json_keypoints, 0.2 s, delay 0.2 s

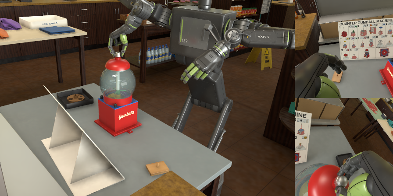R 434 -200 375, -1 1 -100, 39 -92 -2, 17, tips 16 31 124, 24 63 125, 6 62 125, -10 43 56, -22 41 51. L 380 147 341, -1 -51 -86, -100 0 1, 70, tips 15 -5 125, 24 -89 125, 6 -89 125, -10 -41 66, -21 -39 60. Base. Camera 1319 616 722, -73 -53 -43, -60 80 5
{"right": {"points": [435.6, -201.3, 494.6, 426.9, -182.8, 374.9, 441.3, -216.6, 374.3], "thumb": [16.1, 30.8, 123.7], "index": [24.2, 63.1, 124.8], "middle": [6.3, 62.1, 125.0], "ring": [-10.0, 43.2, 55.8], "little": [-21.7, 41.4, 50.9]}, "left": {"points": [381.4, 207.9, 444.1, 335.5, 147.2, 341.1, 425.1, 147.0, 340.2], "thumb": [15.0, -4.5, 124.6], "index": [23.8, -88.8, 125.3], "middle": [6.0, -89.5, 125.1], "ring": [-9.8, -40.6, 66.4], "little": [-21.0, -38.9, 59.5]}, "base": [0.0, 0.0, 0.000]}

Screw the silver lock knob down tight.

{"right": {"points": [435.8, -202.9, 495.7, 439.2, -191.9, 375.8, 431.2, -211.6, 375.7], "thumb": [18.1, 56.3, 113.8], "index": [21.2, 50.1, 120.8], "middle": [5.3, 50.1, 120.0], "ring": [-10.2, 43.6, 55.6], "little": [-21.3, 41.3, 50.9]}, "left": {"points": [380.9, 207.6, 444.4, 335.2, 147.0, 341.3, 424.7, 146.8, 340.6], "thumb": [15.3, -4.7, 124.6], "index": [23.4, -87.8, 125.4], "middle": [6.0, -89.7, 125.1], "ring": [-9.8, -40.7, 66.4], "little": [-21.6, -38.6, 59.6]}, "base": [0.2, -0.1, 0.000]}
